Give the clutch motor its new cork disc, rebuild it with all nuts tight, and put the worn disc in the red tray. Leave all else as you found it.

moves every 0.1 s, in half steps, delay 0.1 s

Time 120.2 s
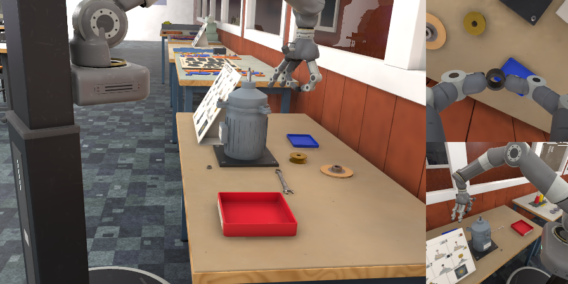C518 R581563602499600500441500580020t500476658i530610668m500519660r470610668e505456553

R518598504i500501499
R508600503
R502600502
R500600500500500498500
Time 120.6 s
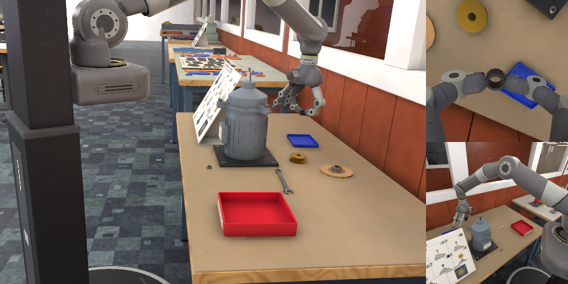C518 R586582603499600500441500580020t500476658i530611667m500519660r470612667e512470556

R500600500
R498592500
R500582500
R500562500
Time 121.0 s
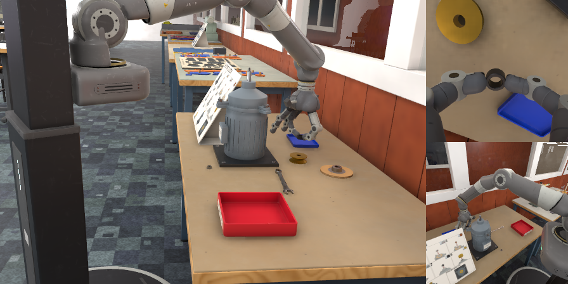C518 R586607603499600499441500580020t500476658i530612666m500519660r470612667e516484559

R500544500
R498528500
R500518500t500501500i500501500m500498499r500501499
R500508500m500499500r500501500
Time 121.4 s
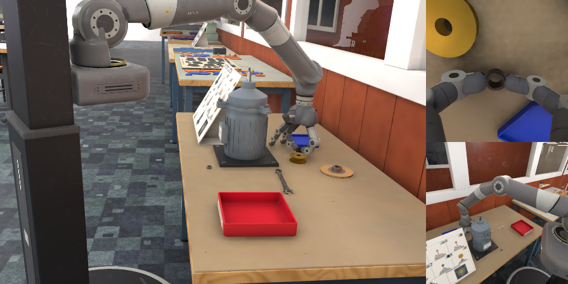C518 R586618603500600499441500580020t500476658i530612666m500519660r470612667e518492559

Rt500499500i500499500m500501500r500499501
R498504502t500498500i500500499m500502500
Rt500496500i500498501m500503500r500501499
R498504500t500495500i500499501m500504500r500500499
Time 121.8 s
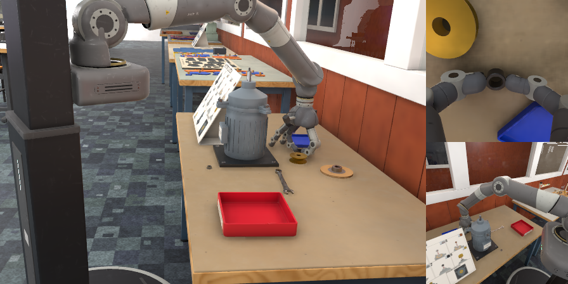C518 R586619603500600501440499580021t500475658i530613666m500520661r470614666e518493559

Rt500497500i500505497m500505500r500503497
Rt500499500i500509494r500506495
Ri500511491r500507494
Ri500508493r500507494
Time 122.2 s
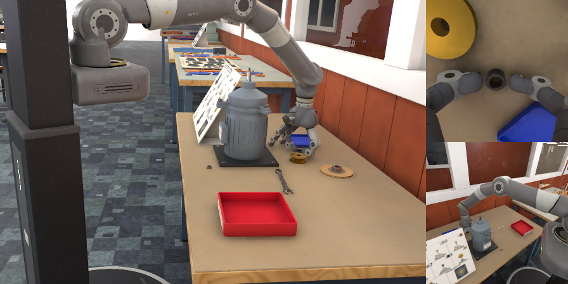C518 R586619603500600501440499580030t500471658i530618663m500525661r470616663e518493559

R500498498i500502498r500507495
Rt500501500i500505496r500503498
Rr500502499
Ri500503497
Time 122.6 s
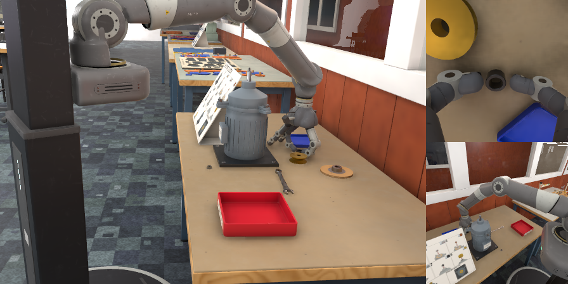C518 R586619603500600500441500580031t500472658i530622660m500526661r470625657e518493559

hold
R500496500t500503500m500497500
R500476500500502500500t500502499i500497503m500497499r500498502
R500448500500508500500t500503500i500500501r500499500
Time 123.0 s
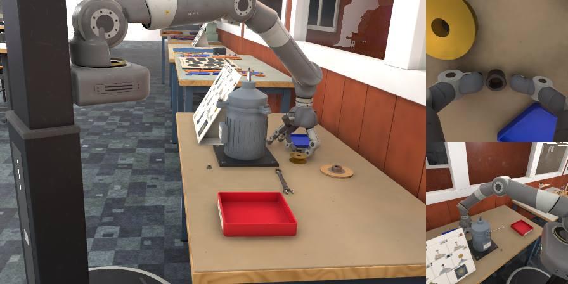C518 R586619603500600500441500580030t500473658i530625657m500525661r470625657e518493559

R500422500500524500500t500501499i500498502m500497499r500499501
R496406502500542500500t500501500i500501499m500499500r500501499
R487398505500554500500t500500499i500499500m500498499r500502499
R479398508500560502500t500501500i500502498m500501500r500503497
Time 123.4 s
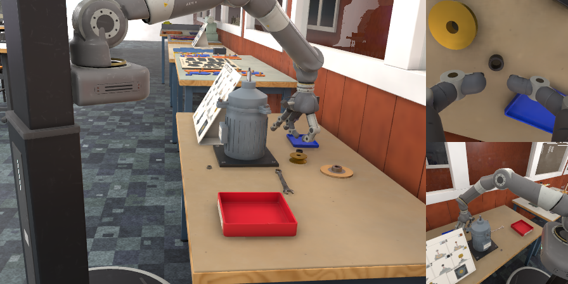C518 R586606603500600500452500588024t500475658i530623658m500522660r470622660e515480559

R471404513500562502500i500503497r500502498
R462412517498562502500m500501501
R452422520498562502500
R446428523500560500500i500504496
